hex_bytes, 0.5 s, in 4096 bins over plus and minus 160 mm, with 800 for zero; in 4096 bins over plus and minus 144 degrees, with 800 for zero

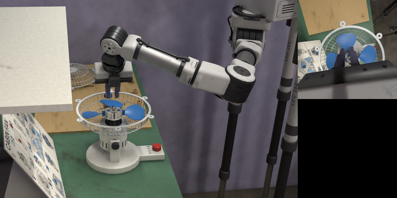R -86 708 1384, -4 93 36, 99 -2 17, 15. Base. Camera 930, 2 46 89, 100 -4 0

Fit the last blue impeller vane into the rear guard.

CB68D695A84A80373FDC0800800800
